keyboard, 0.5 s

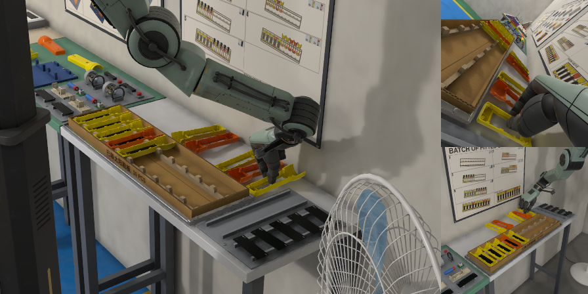R 135 851 1503, 12 98 17, -47 -10 88, 0, tips 19 46 149, 22 65 151, 8 52 89, -13 48 79. Base. Camera 870, 1 46 89, 100 -2 0

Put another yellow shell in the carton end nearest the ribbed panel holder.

> a6 r37 s4 thumb 0 3 -1 index 1 -3 0 middle 0 0 -6 ring 0 1 -5
